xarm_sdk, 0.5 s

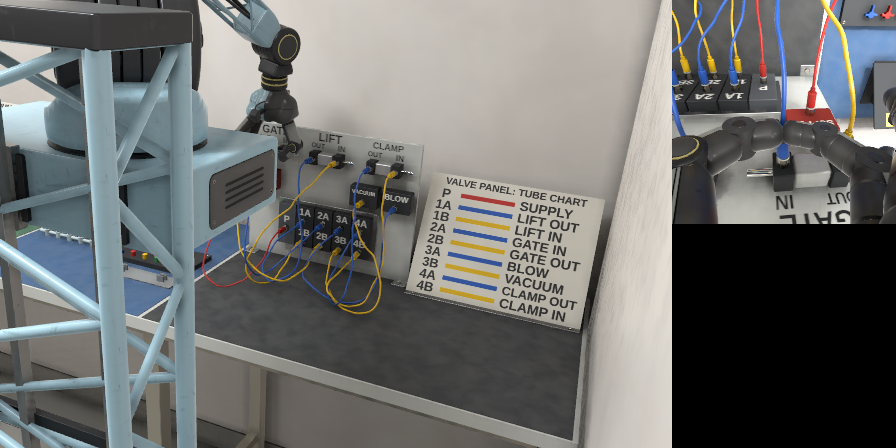R 865 235 1135, 17 9 -98, 3 99 9, 0, tips 0 -12 158, 30 96 176, 0 7 161, -30 106 171. Camera -487 -442 1528, 88 33 -34, 37 -93 6
arm.set_servo_cartesian([865.2, 235.2, 1135.2, 174.5, 9.4, 177.1])
arm.set_gripper_position(0)
arm.move_thumb(0.0, -12.2, 158.4)
arm.move_index(30.3, 95.7, 175.7)
arm.move_middle(0.0, 7.1, 161.1)
arm.move_ring(-30.3, 106.3, 171.4)

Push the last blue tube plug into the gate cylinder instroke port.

arm.set_servo_cartesian([863.0, 235.3, 1135.9, 174.5, 9.3, 177.1])
arm.set_gripper_position(125)
arm.move_thumb(0.0, -23.1, 157.5)
arm.move_index(30.3, 124.4, 157.1)
arm.move_middle(0.0, 21.2, 160.0)
arm.move_ring(-30.3, 123.5, 158.6)
